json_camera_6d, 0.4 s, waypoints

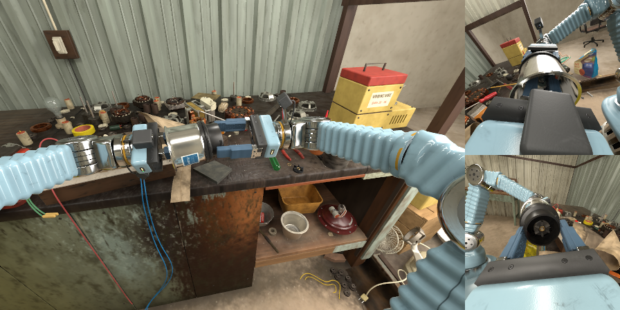R -27 -37 453, -99 7 -12, -13 -78 61, 68. L -83 -27 439, 98 -12 16, 18 88 -44, 21. Camera 416, 0 -82 -57
{"right": {"position": [-0.027, -0.037, 0.453], "rotation": [0.053, -0.616, -0.786, -0.131, -0.785, 0.606], "gripper": 0.068}, "left": {"position": [-0.083, -0.027, 0.439], "rotation": [0.087, -0.460, -0.884, 0.180, 0.880, -0.440], "gripper": 0.021}}

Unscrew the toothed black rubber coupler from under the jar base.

{"right": {"position": [-0.038, -0.031, 0.447], "rotation": [0.048, -0.621, -0.783, -0.182, -0.776, 0.604], "gripper": 0.058}, "left": {"position": [-0.073, -0.030, 0.439], "rotation": [0.096, -0.369, -0.924, 0.268, 0.904, -0.333], "gripper": 0.017}}
